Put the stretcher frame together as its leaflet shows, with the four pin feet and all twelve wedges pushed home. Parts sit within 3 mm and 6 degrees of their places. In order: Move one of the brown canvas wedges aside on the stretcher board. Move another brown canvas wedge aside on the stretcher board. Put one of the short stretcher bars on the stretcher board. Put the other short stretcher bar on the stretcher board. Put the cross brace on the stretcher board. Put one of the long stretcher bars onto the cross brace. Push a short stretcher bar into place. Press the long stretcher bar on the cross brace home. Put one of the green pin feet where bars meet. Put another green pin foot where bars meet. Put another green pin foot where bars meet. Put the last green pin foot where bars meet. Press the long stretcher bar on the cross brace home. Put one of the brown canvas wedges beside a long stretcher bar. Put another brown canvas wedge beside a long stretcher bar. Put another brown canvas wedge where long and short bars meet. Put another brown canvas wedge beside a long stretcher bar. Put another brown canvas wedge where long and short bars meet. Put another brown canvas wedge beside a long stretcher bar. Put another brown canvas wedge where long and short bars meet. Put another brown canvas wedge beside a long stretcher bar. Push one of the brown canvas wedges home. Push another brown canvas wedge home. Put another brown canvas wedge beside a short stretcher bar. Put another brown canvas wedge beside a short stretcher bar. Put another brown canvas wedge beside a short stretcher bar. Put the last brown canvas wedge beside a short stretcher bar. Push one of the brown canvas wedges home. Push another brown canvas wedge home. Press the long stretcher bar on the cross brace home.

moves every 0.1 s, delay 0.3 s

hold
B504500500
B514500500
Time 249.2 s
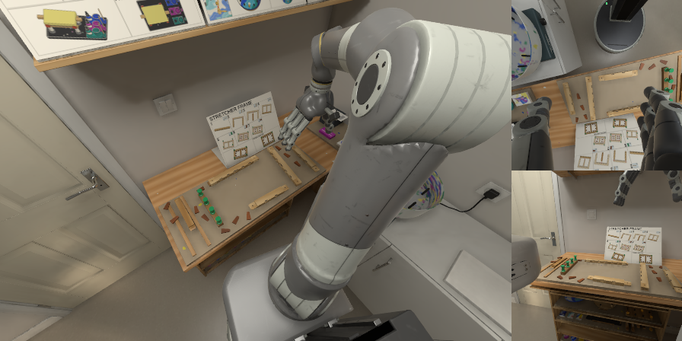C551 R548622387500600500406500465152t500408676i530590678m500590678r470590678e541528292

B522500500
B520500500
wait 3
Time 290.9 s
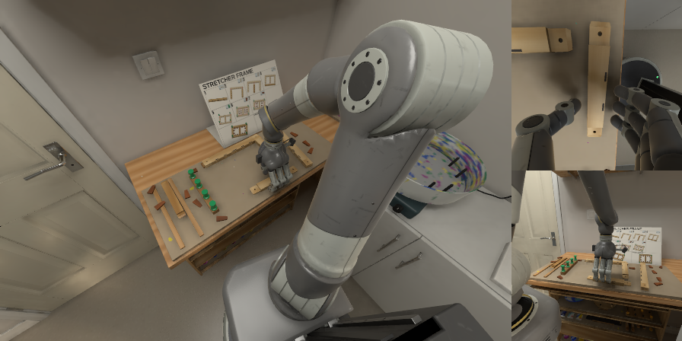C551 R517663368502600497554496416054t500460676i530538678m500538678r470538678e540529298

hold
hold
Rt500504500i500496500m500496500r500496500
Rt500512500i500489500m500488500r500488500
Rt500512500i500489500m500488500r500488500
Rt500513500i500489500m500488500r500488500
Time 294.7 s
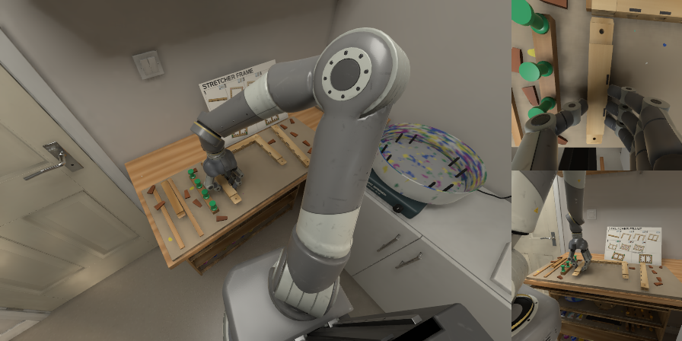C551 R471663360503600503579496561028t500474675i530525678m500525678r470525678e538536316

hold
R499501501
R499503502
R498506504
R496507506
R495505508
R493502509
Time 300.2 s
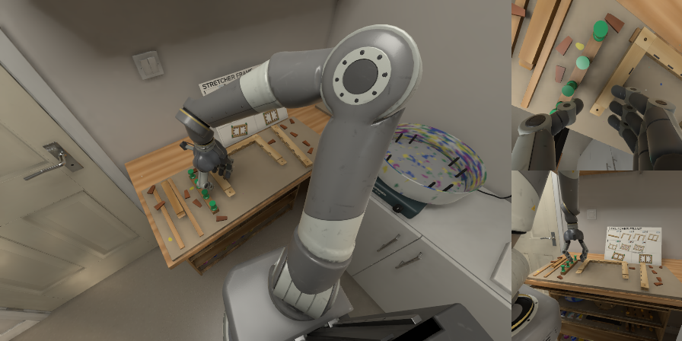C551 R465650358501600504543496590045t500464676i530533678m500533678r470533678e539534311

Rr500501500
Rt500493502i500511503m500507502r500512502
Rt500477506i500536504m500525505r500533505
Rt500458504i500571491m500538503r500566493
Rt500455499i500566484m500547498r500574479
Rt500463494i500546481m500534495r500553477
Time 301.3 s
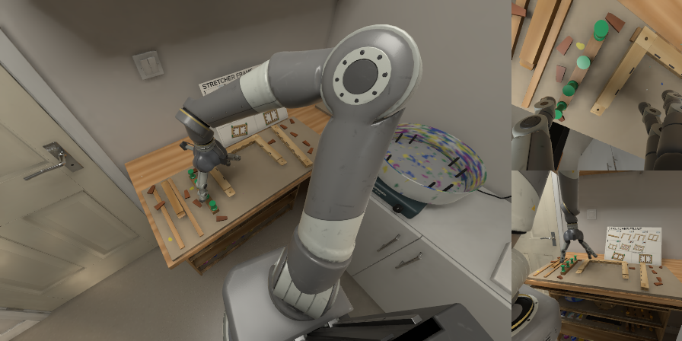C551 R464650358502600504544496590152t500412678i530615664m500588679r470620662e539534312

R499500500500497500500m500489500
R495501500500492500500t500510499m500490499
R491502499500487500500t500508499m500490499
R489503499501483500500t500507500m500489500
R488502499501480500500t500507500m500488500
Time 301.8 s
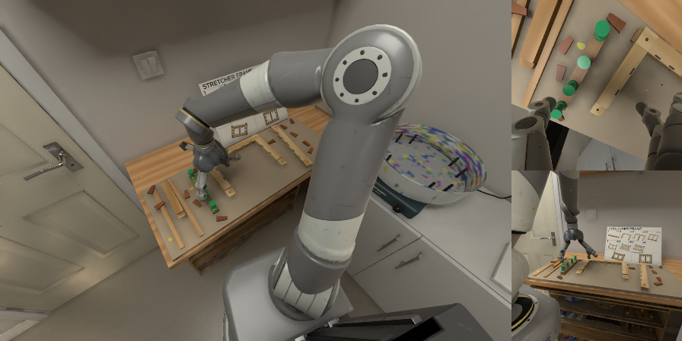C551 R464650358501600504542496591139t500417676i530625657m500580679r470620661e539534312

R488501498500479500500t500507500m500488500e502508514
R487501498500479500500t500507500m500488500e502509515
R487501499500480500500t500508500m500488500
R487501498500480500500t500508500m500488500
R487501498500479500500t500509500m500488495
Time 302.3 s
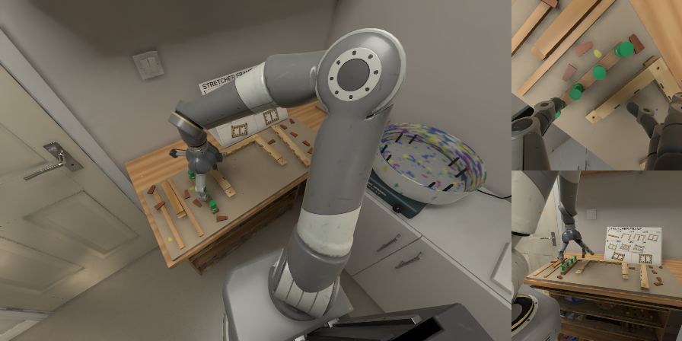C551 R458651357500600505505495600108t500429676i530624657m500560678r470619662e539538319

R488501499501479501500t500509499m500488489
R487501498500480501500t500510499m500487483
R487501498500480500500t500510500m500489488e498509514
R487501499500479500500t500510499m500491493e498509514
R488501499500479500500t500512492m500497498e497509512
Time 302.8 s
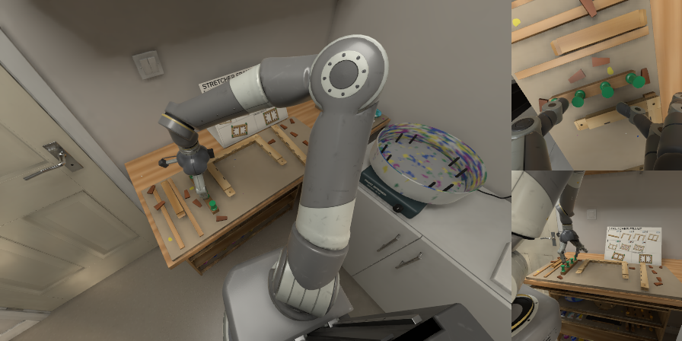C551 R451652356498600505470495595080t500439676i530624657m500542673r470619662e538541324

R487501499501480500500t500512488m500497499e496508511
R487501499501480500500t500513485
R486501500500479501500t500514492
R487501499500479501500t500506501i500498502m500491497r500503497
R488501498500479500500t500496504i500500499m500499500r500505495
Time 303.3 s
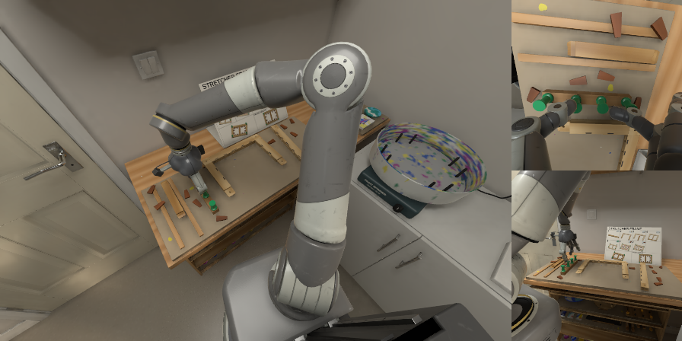C551 R443653355497600504432495573050t500456667i530624657m500530660r470619662e535547333

R487500498501479500500t500499497m500502501
R487501499501480500500t500502494e494510511
R487501498500480500500t500504495
R487501499500480501500t500503498
R487501498500479501500
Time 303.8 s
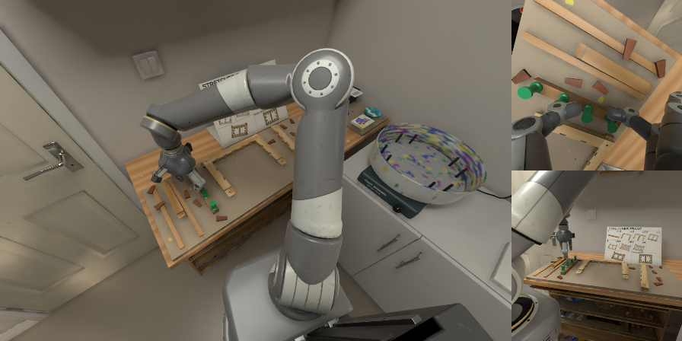C551 R437653354495600502410495544041t500463663i530621660m500527659r470618662e532550337

R488500499500479500500t500503500i500505496r500505496
R487500499500480500500
R487501498500480500500r500505496
R487501498500479500500i500504497r500504497
R488502499500480500500e491510509
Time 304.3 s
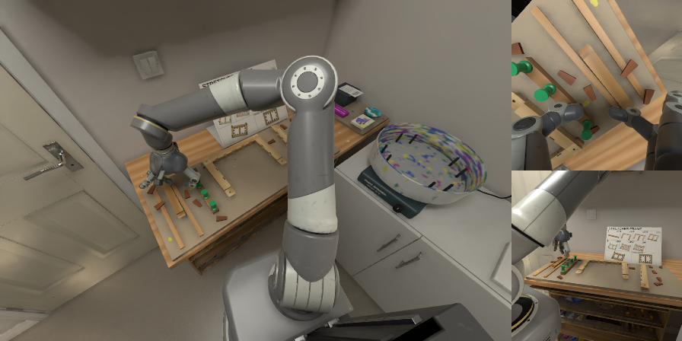C551 R430653353494600500400494505038t500467658i530620661m500529660r470619662e527555342

R488504499501481501500e492511509
R490507499500482501500
R490510499500484500500
R491512499500486500500
R492512499500487500500
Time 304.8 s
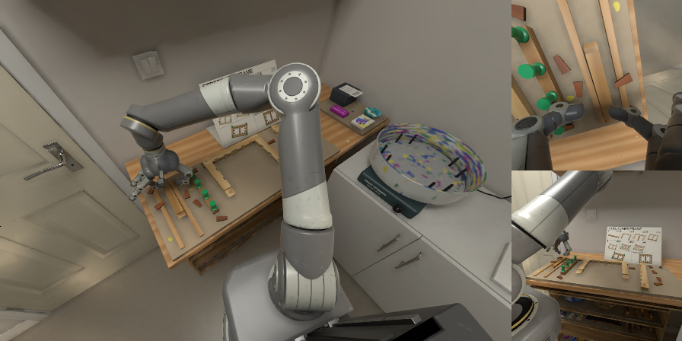C551 R423655352494600498406494467037t500469658i530624657m500529660r470624658e522561346

R494510500501490501500
R496508500501494501500
R498505499500497500500
hold
hold
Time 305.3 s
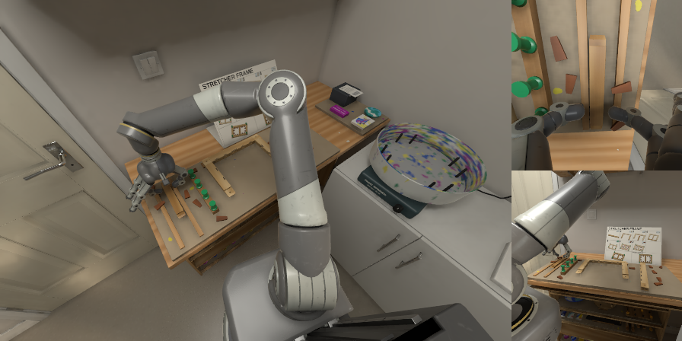C551 R418661352495600497419494442037t500469658i530625657m500529660r470624658e517566349

R500500500
hold
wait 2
R501502499
R501505499
R501510499
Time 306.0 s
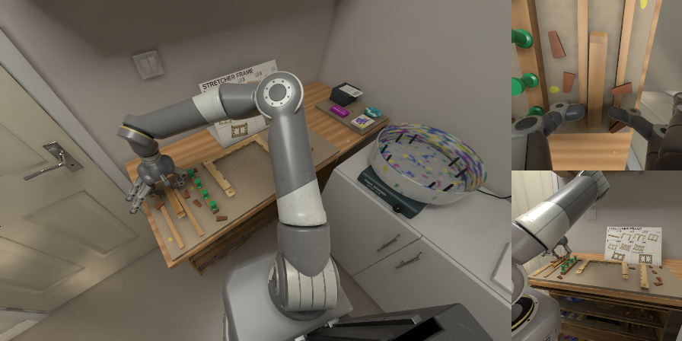C551 R417662352495600497420494441037t500469658i530625657m500529660r470624658e516566350

R500513499
R500511500500501500500
R501506500
Re502504503
hold
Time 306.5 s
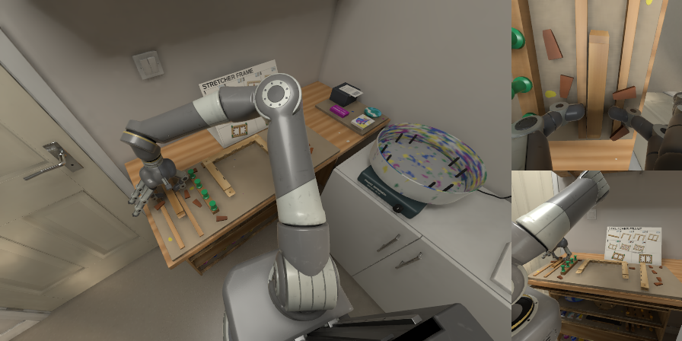C551 R418667351495600496419494441037t500469658i530625657m500529660r470624658e515568351

hold
hold
R500500500
R500501500
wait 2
R500501500
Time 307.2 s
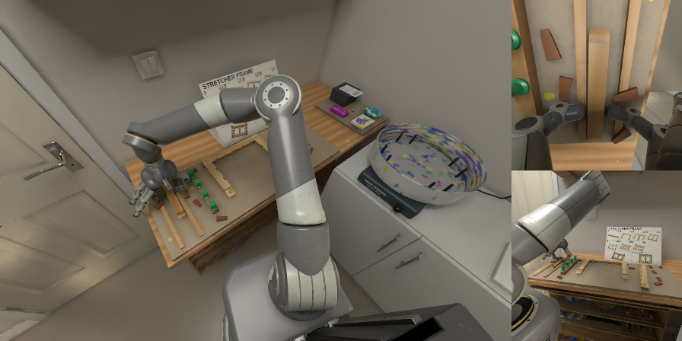C551 R418668352495600497419494442037t500469658i530625657m500529660r470624658e516569352

Rt500504500m500496500
Rt500505500m500495500
Rm500495500
Rt500504500m500495500
Rm500495500
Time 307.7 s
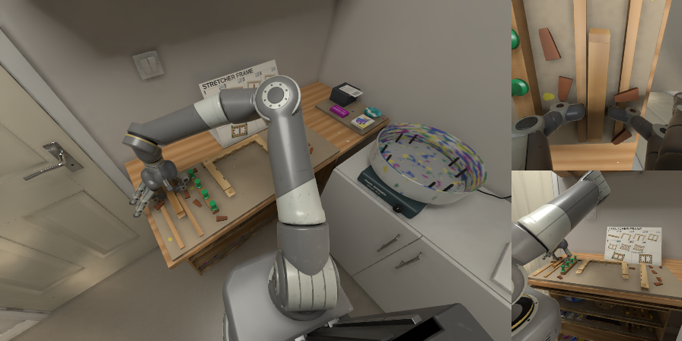C551 R418668352495600496419494442033t500470658i530625657m500527660r470624658e515569352

Rt500503499m500495500
Rt500501498i500499501m500496498
Rt500506496i500494505m500488493r500497502
R500501500t500511493i500493506m500480488r500494505
Rt500513493i500492506m500480488r500491507
Rt500514494i500492506m500480490r500494505
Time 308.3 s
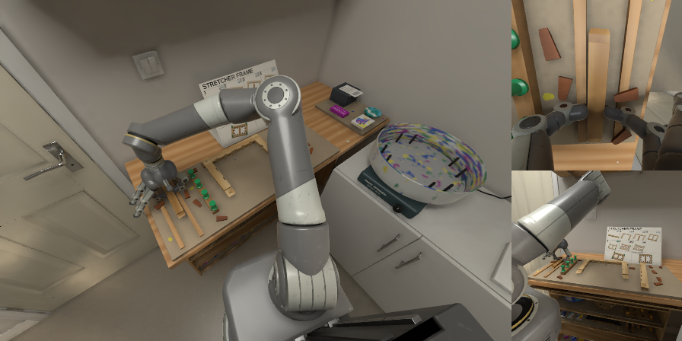C551 R418668352495600496419494442024t500474658i530625657m500521660r470624658e515569352

Ri500492506m500479490r500496503
Rt500514493i500492505r500498501
R500501500i500492505m500479489r500498501
Ri500492505r500498502
R500500500i500492505r500495503
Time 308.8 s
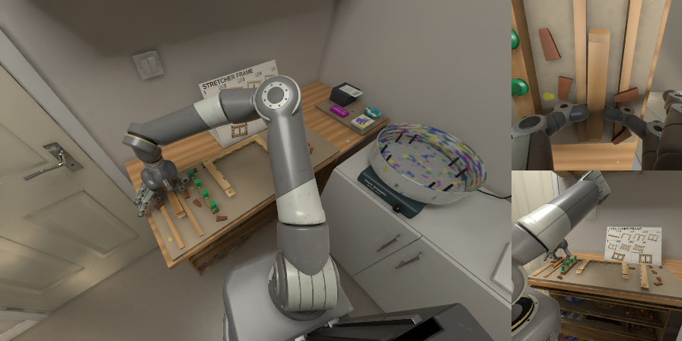C551 R418668352495600497419494442021t500475658i530613666m500519659r470611668e515569352

Ri500492504r500496502
R500499500i500493503m500479488r500500499
R500496500i500494503
R500492500
R500489500
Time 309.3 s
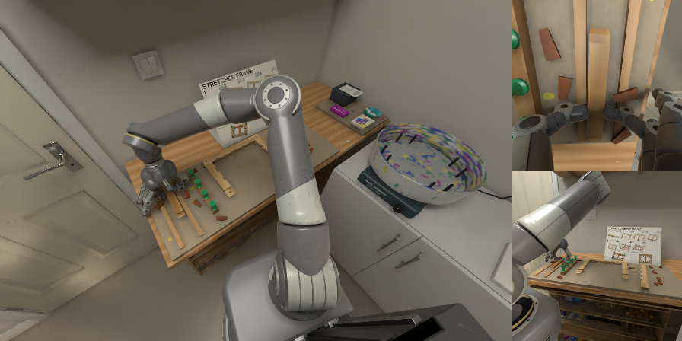C551 R418668352495600496419494442020t500476657i530601674m500519659r470602674e515569352

R500488500
R500491500
R500495500
R500498500
hold
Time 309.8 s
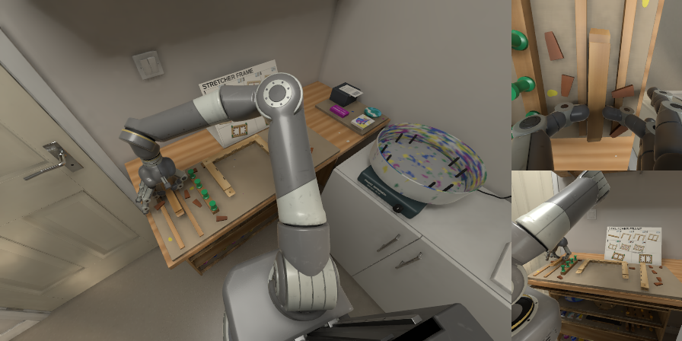C551 R418664351495600496419494442020t500476657i530595676m500519660r470602674e516567350

hold
R502498501m500478486r500506496
R505496503
R512491507
R519486511
R525481514e525492496
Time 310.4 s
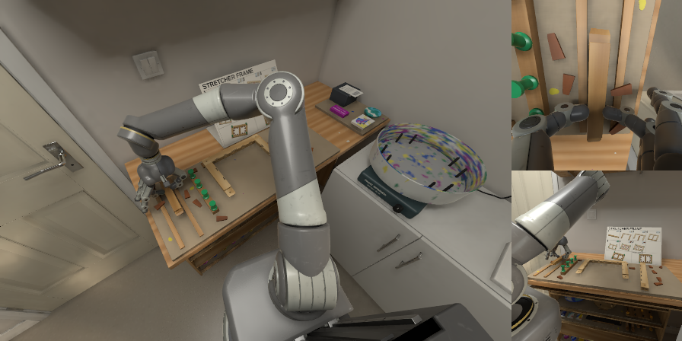C551 R418662352495600497419494442020t500476657i530595677m500519660r470602674e517566350

R529479515499499499500
R530479516
R529479516
R530483517
R532488518e525495493
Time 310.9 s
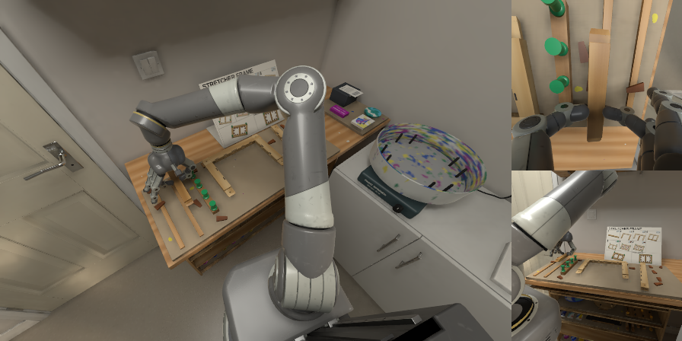C551 R430653359495600496420494441020t500476657i530595677m500519660r470602674e530560346

R533493519499500499500
R535498520
R535500520
R535500520e523501494
R535500520e522502494
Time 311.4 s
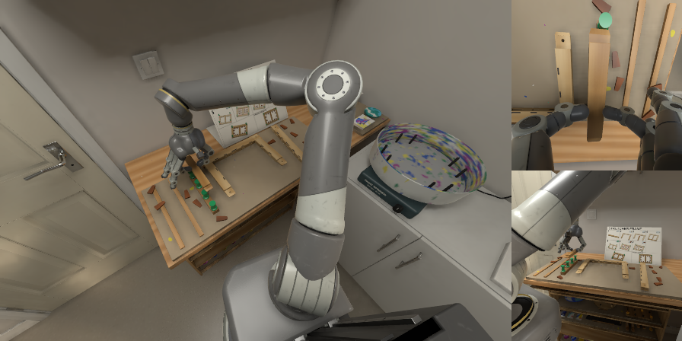C551 R446646367495600495420493441020t500476657i530595677m500519660r470602674e542558343

R535500520499499499500e520501494
R535500519e518500493
R535500520e517501493
R535500520500500499500e516501493
R534500519e515501494
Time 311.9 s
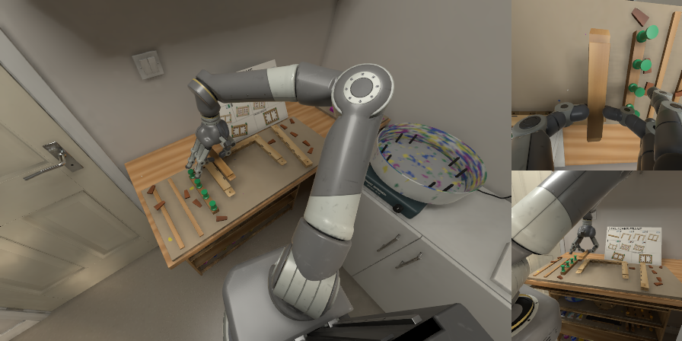C551 R465646379496600494420493440020t500476658i530595677m500519660r470602674e555558339

R531503517e513503496
R528508515500500499500e511505498
R520517511
R510526507
R504532502
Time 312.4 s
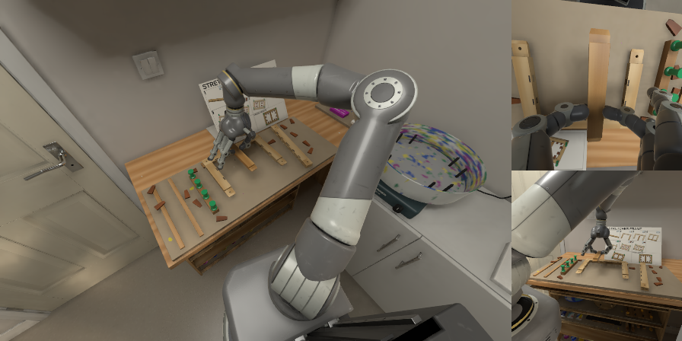C551 R486647390496600494420493440020t500476658i530595677m500519660r470602674e566560335

R501532500
R500525500500500500500e503513509
R499517500
R500509500
hold
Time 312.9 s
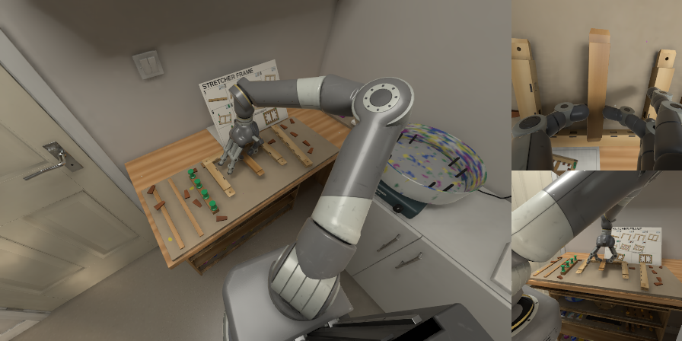C551 R490662393497600493420494440020t500476658i530595677m500519660r470602674e568566340

hold
R500500500
hold
hold
hold
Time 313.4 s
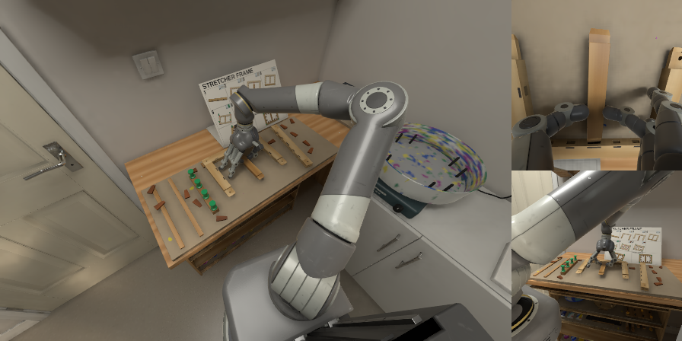C551 R490665393497600493420494440020t500476658i530595677m500519660r470602674e568567341

Rt500513494m500477485
R499502501
R498503502
R498504502
R498504502
R498504502
R497503503
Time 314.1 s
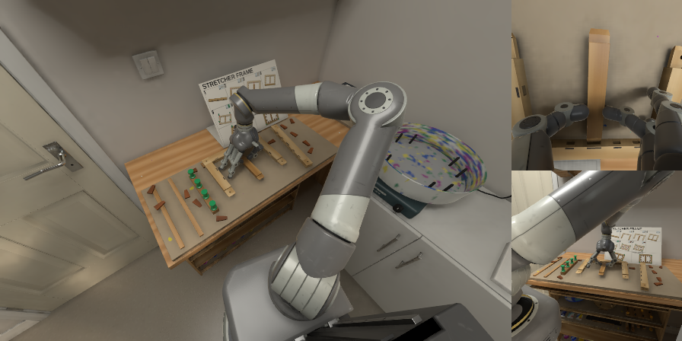C551 R490666393497600493420494440020t500476658i530595677m500519660r470602674e568568341

R496502504
R496501504
R497501505
R497501505
R496501505
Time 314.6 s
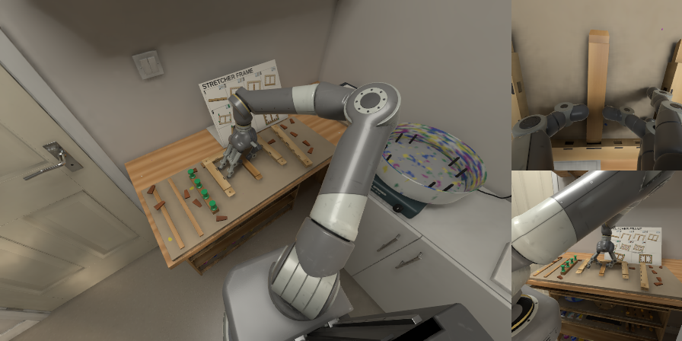C551 R488667395497600493420494440020t500475658i530595677m500519659r470602674e566569343

R496501505
R496501505
R497501505
R497501505
hold
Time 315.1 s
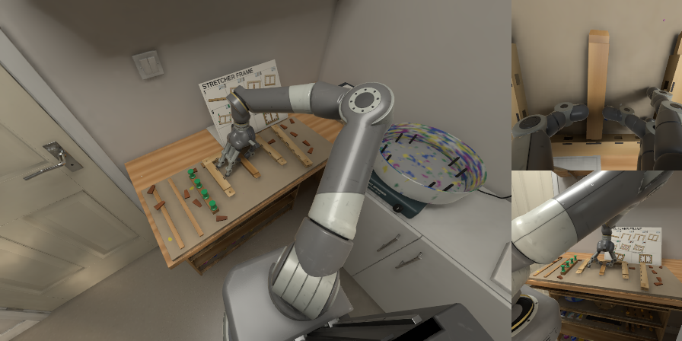C551 R486667397497600493420494440020t500475658i530595677m500519659r470602674e564570345

R500500500
hold
hold
hold
hold
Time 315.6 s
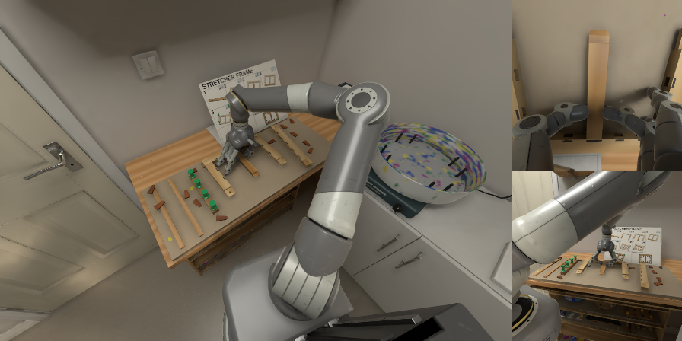C551 R485667398497600494420494440020t500475658i530595677m500519659r470602674e563570346

hold
Rt500510495m500483490r500505497
R500501500t500504498m500494497r500502499
Rt500499500m500501500r500499500
Rt500498500m500502500r500498501
Rt500496500m500503500
Rt500495500m500505500r500501500
Rt500491502i500515492m500511501r500511493
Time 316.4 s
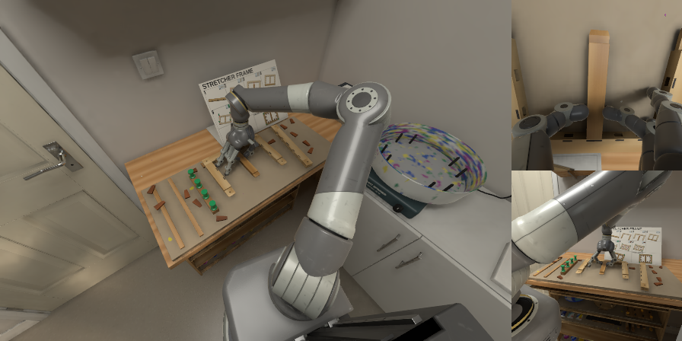C551 R486667398497600494420494440021t500475658i530595677m500519659r470603673e563570345

Rt500495500i500519489m500508501r500511492
Ri500518489r500517487
Rt500500499i500516489m500501500r500515488
Ri500512491r500514488
Rr500515488
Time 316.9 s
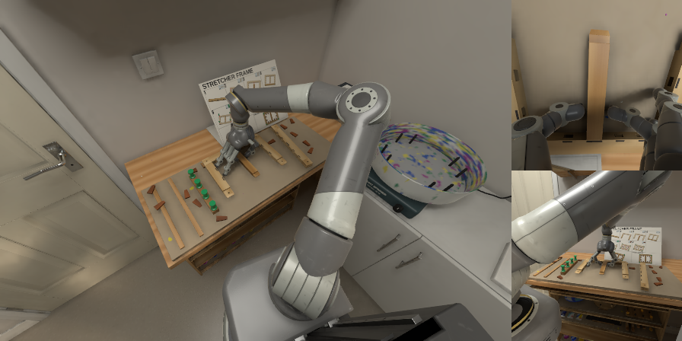C551 R486668398497600493420494440038t500468659i530607670m500529660r470608670e563570345

R497498499i500503497r500515487
R497496499i500502498r500515486
R497491499r500516485
R497483498i500504496r500517484
R500478499r500507494
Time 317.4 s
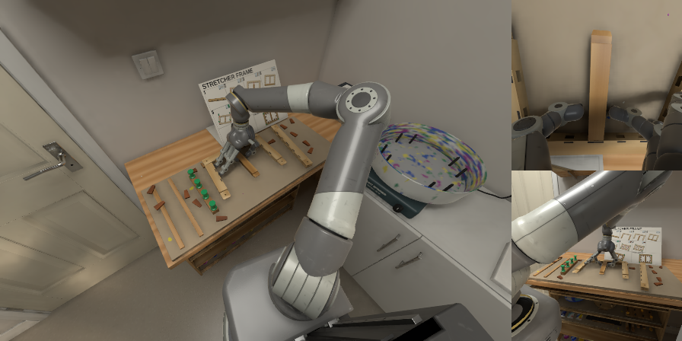C551 R486668398498600494420494440039t500467658i530622659m500530660r470613667e563570345

R501482500r500503497
R500487501
Rr500499500
R500498500
hold
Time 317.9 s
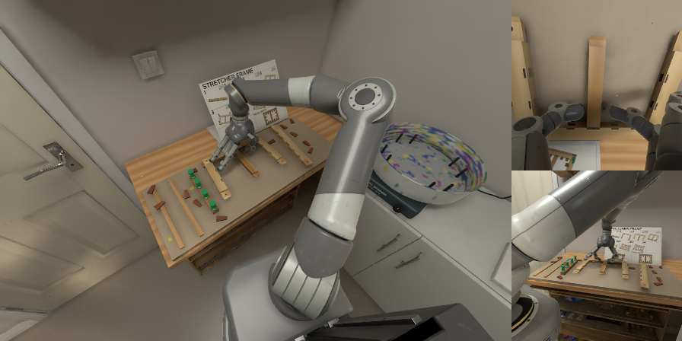C551 R485659398497600494420494440039t500467658i530622659m500530660r470625657e562565342

Rr500501500
hold
hold
Rt500498503i500502498m500503503r500497503
Rt500487513i500495504m500515512r500490508
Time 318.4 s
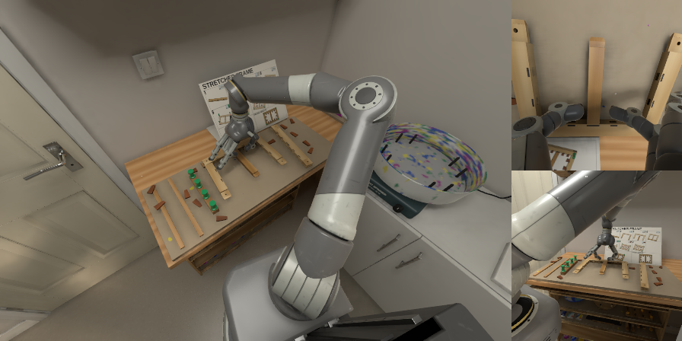C551 R485658398497600493420494440039t500467658i530622659m500530660r470626656e562565342

Rt500465520i500487510m500537519r500483513
Rt500454516i500478514m500545515r500477516
Rt500456505i500482510m500537505r500477513
Rr500483509
Rt500485497m500512498r500490504
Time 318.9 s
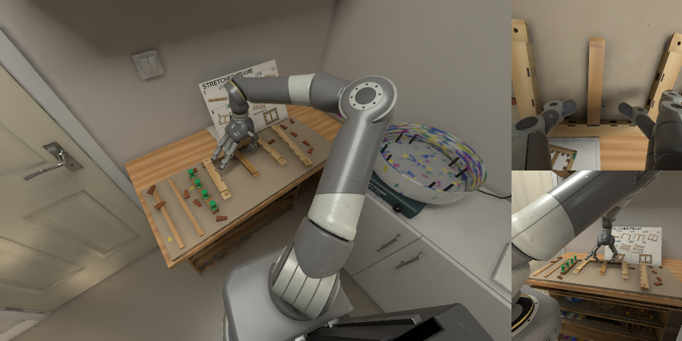C551 R486658398497600493420494440089t500445675i530610669m500557678r470613667e562565342

Ri500504497
Ri500505497m500505499
R500499501500501500500t500508500i500492498m500491500r500491500
R501499501500503500500t500512500i500489498m500488500r500488500
R505499502500508500500t500511499m500489499r500489499
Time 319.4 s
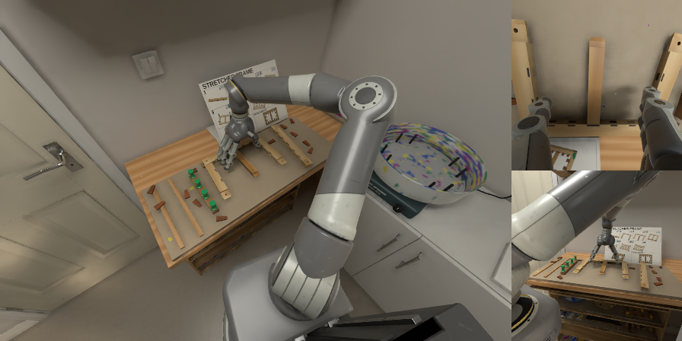C551 R485658398497600493420494440152t500407676i530590680m500590678r470591678e562565342

R509499505500515500500t500508499i500495497m500490499r500490499e506500497
R512498507500521500500t500507500i500492499m500489500r500489500e507500496
R515498509500526500500t500507500i500490499m500488500r500488500e507498494
R516497510501528500500t500507500i500489500m500488500r500488500e507496493
R517497510501529500500t500507500i500488500m500488500r500488500e507496493
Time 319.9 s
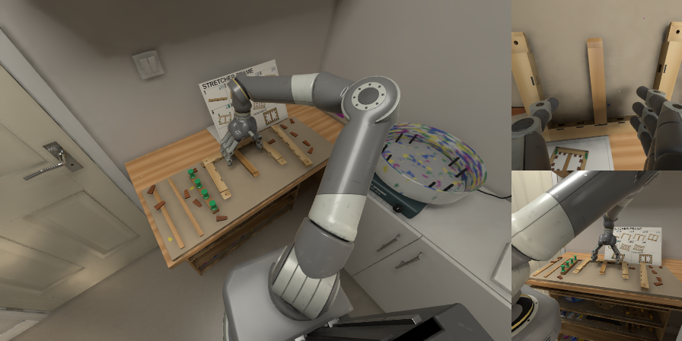C551 R488657400496600494411494455128t500422676i530576678m500573678r470574678e563565342

R516497510500529500500t500508499i500488500m500488500r500488500e505496494
R516497510500529499500t500508499i500488500m500488500r500488500e504495494
R516498509501528499500t500509499i500488500m500488500r500488500e504495494
R516498509501528500500t500510500i500488500m500488500r500488500
R517499510500529500500t500511500i500488500m500489500r500488500
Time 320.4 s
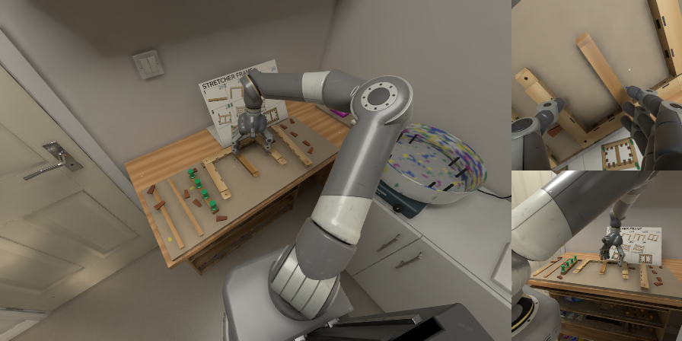C551 R497656405494600497400494508099t500432676i530558678m500554678r470555678e567563338

R516499510500529500500t500511500i500489500m500495500r500495500
R515500510500529499500t500511500i500495500m500496500r500495500
R516499510501529499500t500512500i500496500e501498497
R516500510501528500500t500512500
R517500510500528500500t500502500i500497500m500497500r500498500
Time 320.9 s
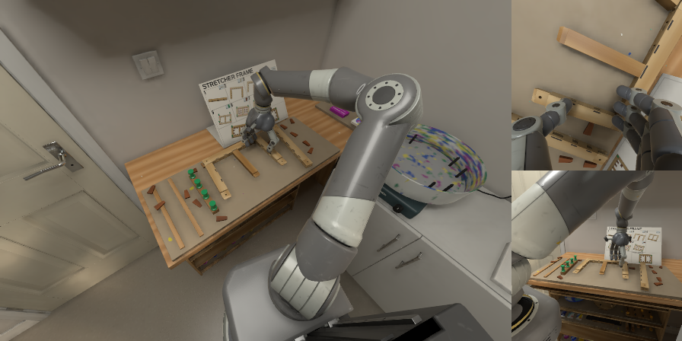C551 R507655412495600501423495564069t500448676i530540678m500540678r470540678e567560335

R516500510500529499500t500508499i500493499m500494499r500494499
R515500510500529499500t500502500i500499500m500499500r500499500
R516500510500529500500t500509499i500497500m500497500r500497500e499499499
R516499510500529500500t500501500i500503500m500503500r500503500
R516500510500529499500
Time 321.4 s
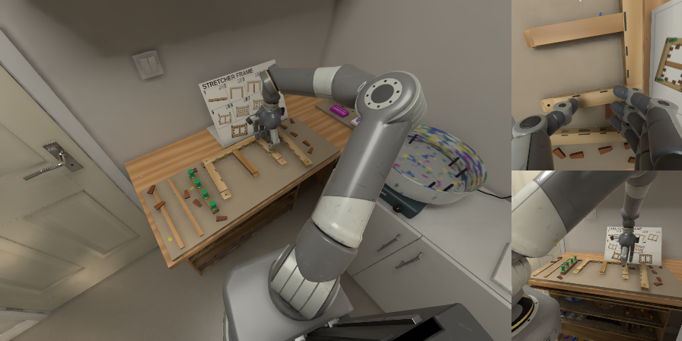C551 R515655417497600504463495593054t500458675i530535678m500535678r470535678e567559334

R515500510500528499500e498500501
R516500510501528500500e500501502
R517500510500529500500e498501502
R516499510500529499500e496501503
R515500510500528499500
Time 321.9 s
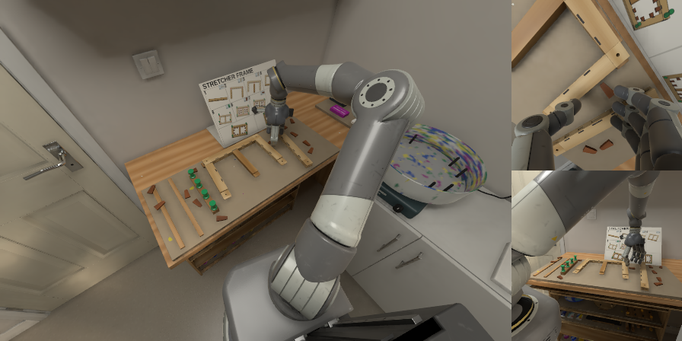C551 R524655422500600504518496598054t500461675i530538678m500538678r470537678e566558334

R515501509500528500500
R514502509500527500500
R512503508500524499500
R511504507500521500500
R509503506500517500500e501505504
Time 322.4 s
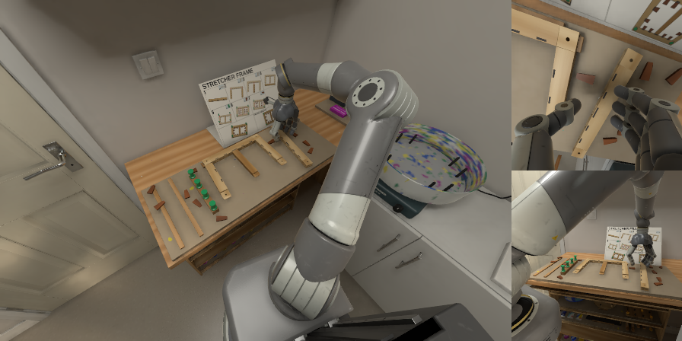C551 R532656428503600503567496574054t500460675i530538678m500538678r470538678e564559336

R508502505500512500500e502505503
R505502503500507500500
R502501501
hold
R501500500
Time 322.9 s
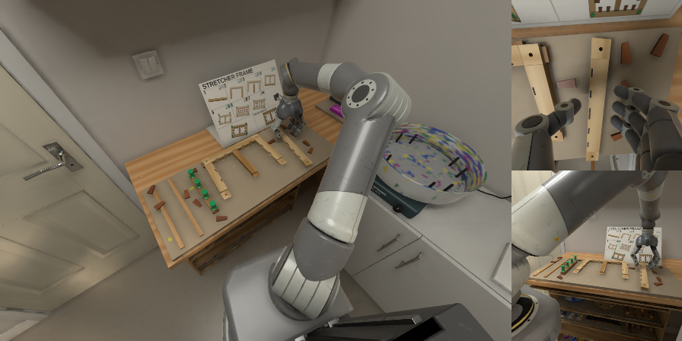C551 R538657431503600502588496548054t500460675i530538678m500538678r470538678e563561339

hold
R500500500
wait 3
R500504500
R499509500
R499515500
R499517500
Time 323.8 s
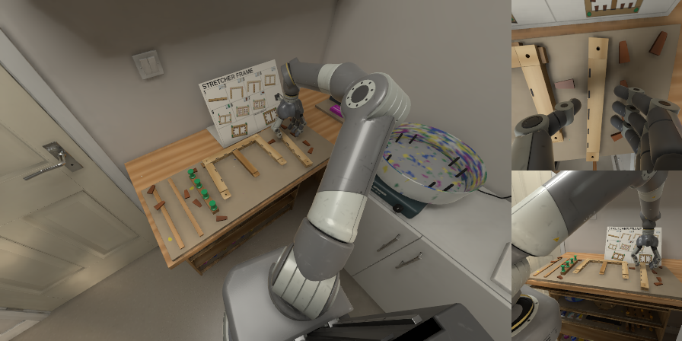C551 R538658432504600502588496547054t500460675i530538678m500538678r470538678e563562339

R500513499501500500500
R500507499
R500502500
hold
Rt500503500i500496500m500497500r500496500
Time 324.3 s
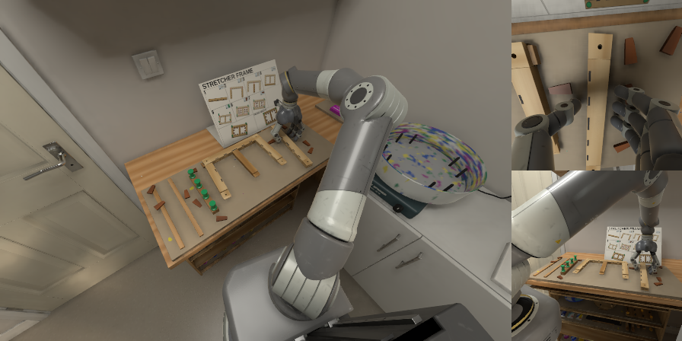C551 R538665431504600502588496547054t500460675i530538678m500538678r470538678e563564341

Rt500511500i500489500m500489500r500489500
Ri500489500m500489500r500489500
Rt500511500i500489500m500489500r500489500
Rt500501500i500499500m500499500r500499500
Rt500508498i500497499m500497499r500496499
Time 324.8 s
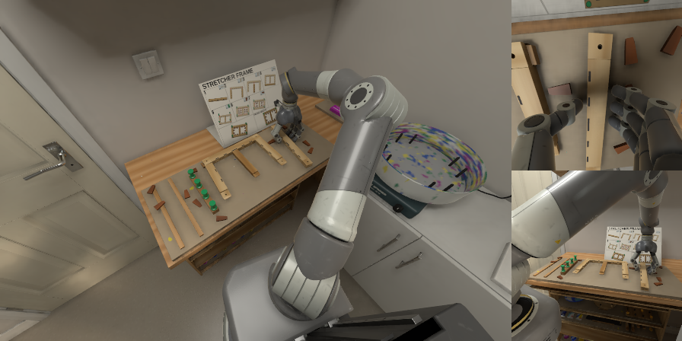C551 R538665431504600502588496547038t500468675i530529678m500529678r470529678e564564341

Rt500516495i500493498m500493498r500492498
Rt500522492i500488497m500489497r500488497
Rr500489496
Rt500521492i500487496m500487497r500487496
hold
